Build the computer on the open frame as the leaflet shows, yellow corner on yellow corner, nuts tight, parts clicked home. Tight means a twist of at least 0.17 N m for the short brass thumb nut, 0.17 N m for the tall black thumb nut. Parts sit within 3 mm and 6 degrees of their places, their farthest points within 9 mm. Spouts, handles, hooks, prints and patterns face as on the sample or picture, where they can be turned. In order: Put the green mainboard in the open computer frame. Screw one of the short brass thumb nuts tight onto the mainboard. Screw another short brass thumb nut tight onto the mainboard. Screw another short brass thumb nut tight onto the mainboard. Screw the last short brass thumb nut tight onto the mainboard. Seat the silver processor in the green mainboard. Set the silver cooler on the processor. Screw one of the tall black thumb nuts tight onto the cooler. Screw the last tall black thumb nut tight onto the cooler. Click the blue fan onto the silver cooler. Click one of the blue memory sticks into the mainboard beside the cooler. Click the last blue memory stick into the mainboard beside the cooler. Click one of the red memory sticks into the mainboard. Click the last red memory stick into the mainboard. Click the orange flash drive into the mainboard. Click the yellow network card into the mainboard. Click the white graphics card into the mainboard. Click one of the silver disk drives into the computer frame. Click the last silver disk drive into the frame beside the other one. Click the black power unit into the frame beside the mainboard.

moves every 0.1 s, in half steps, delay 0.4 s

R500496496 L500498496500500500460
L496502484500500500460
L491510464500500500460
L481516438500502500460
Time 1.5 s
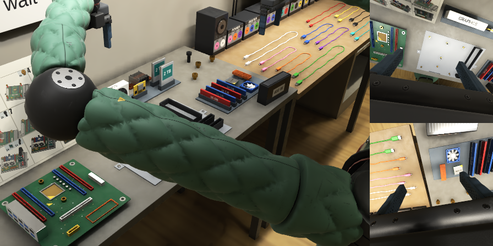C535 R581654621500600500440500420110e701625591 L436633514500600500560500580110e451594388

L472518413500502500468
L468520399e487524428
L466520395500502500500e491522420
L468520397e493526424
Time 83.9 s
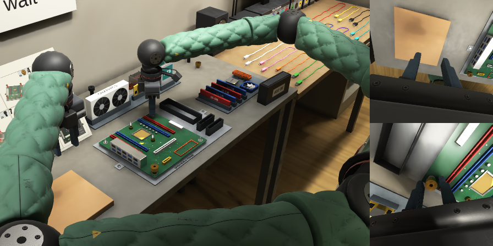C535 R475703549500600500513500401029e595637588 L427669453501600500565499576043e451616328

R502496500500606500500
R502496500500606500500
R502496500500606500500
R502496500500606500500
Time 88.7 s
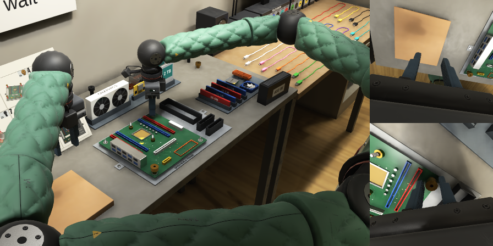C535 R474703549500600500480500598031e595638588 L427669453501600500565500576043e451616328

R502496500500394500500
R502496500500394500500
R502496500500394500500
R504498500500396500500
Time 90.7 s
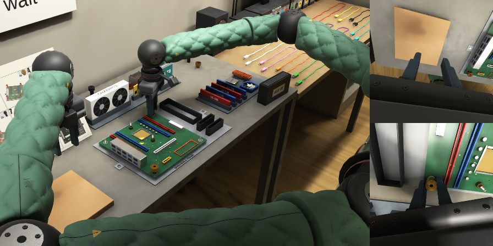C535 R475703549500600500459500409021e595637588 L427669453501600500565500576043e451616328

R502498500500604500500
R502498500500606500500
R502498500500608500500
R502498500500608500500e486506494
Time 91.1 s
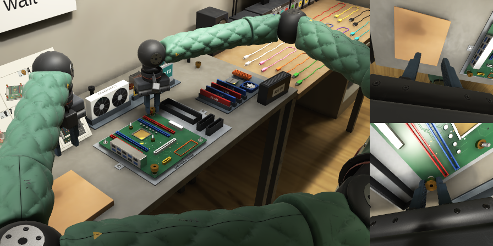C535 R475703549500600500406500466021e595637588 L427669453500600500565499576043e451617328

R502498500500604500500
R502498500500606500500
R502498500500606502500e488504496
R502498500500606502500
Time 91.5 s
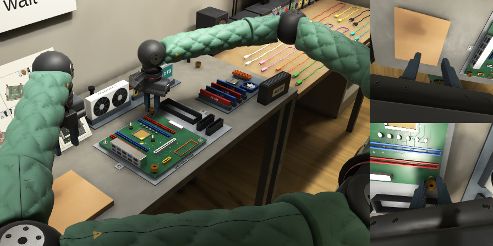C535 R475703549500600500411500545021e595638588 L427669453501600500565500576043e451617328

R502498500500606500500
R502498500500604500500
R502498500500608502500
R502498500500608502500
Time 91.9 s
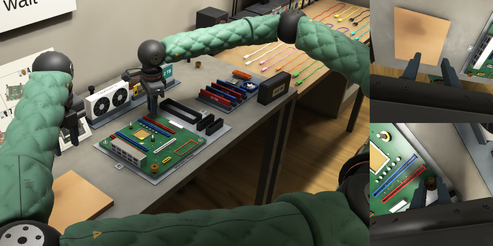C535 R475703549500600500471500596021e595637588 L427669453501600500565499576043e451616328

R502498500500606500500e486504494
R502498500500606500500
R502498500500606502500
R502498500500604502500
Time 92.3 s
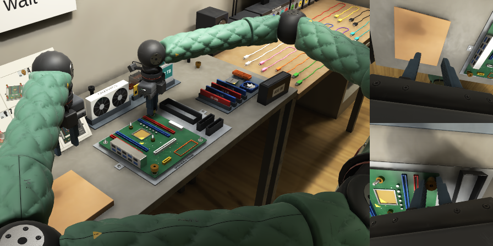C535 R475703549500600500540500592021e595637588 L427669453501600500565499576043e451617328

R502498500500604502500e488504496
R502498500500604502500
R502498500500606502500
R502498500500602502500
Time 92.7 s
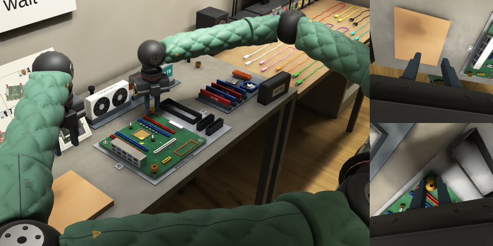C535 R475703549500600500597500524021e595637588 L427669453501600500565499576043e451616328

R502498500500588502500
R502498500500566502500
R502498500500536502500
hold
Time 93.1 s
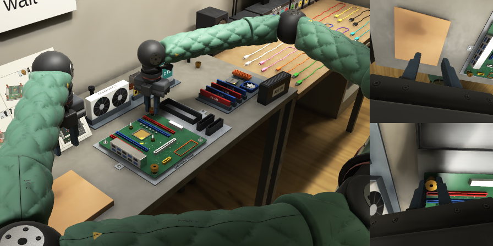C535 R475703549500600500585500448021e595637588 L427669453501600500565499576043e451617328

hold
R502498500500474500510
R502498500500444500500e486502494
R502498500500418502500
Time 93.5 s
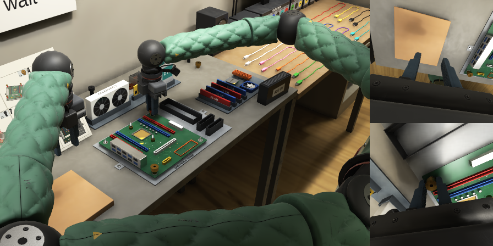C535 R475703549500600500558500419021e595638588 L427669453501600500565499576043e451617328

R502496500500400502500
R504498500500394500500
R504496500500392500500
R502496500500392500500e486502494
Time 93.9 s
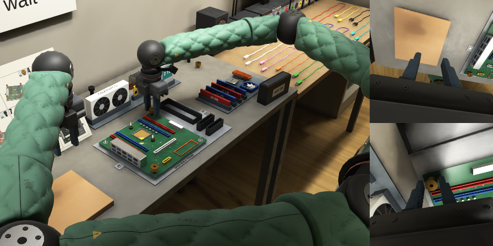C535 R474703549500600500579500438031e595637588 L427669453501600500565500576043e451616328

R502496500500392500500
R502496500500392502500
R504498500500392502500
R504498500500392500500
